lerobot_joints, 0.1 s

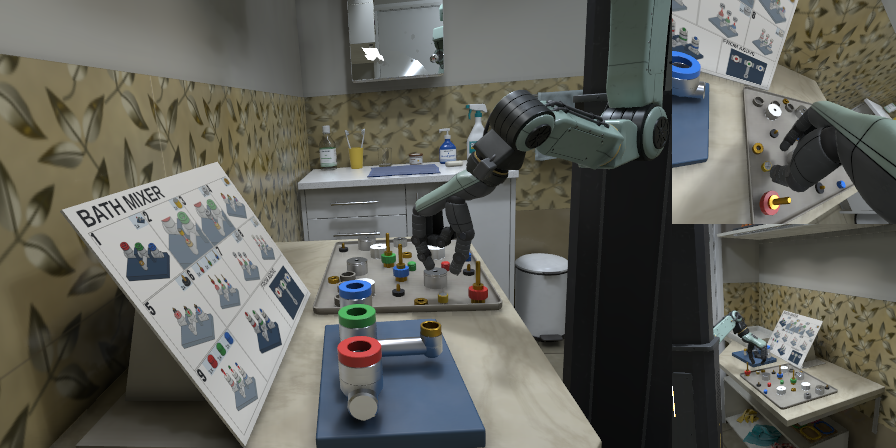R joints 16 -7 111 -36 -94 71, 406 -214 76, 0 0 -100, -6 -100 0, 15, tips 20 32 148, 21 80 150, 8 52 90, -13 48 80. Torso joints 753. Base. Camera 1104 140 337, -75 -62 -23, -63 78 -7
{"j1.pos": 16.1, "j2.pos": -7.4, "j3.pos": 111.4, "j4.pos": -36.0, "j5.pos": -93.5, "j6.pos": 71.5, "grip.pos": 13, "thumb_x.pos": 19.5, "thumb_y.pos": 31.8, "thumb_z.pos": 148.5, "index_x.pos": 20.5, "index_y.pos": 80.1, "index_z.pos": 150.1, "middle_x.pos": 8.1, "middle_y.pos": 52.4, "middle_z.pos": 90.0, "ring_x.pos": -13.3, "ring_y.pos": 47.9, "ring_z.pos": 80.1, "t1.pos": 753.3, "forward.pos": 0.0, "left.pos": 0.0, "turn_left.pos": 0.0}

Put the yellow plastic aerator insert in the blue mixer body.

{"j1.pos": 16.1, "j2.pos": -7.4, "j3.pos": 110.9, "j4.pos": -36.0, "j5.pos": -93.1, "j6.pos": 71.7, "grip.pos": 13, "thumb_x.pos": 20.2, "thumb_y.pos": 31.9, "thumb_z.pos": 148.4, "index_x.pos": 20.4, "index_y.pos": 80.5, "index_z.pos": 150.2, "middle_x.pos": 8.0, "middle_y.pos": 52.3, "middle_z.pos": 90.0, "ring_x.pos": -13.3, "ring_y.pos": 47.7, "ring_z.pos": 79.6, "t1.pos": 753.2, "forward.pos": 0.0, "left.pos": 0.0, "turn_left.pos": 0.0}
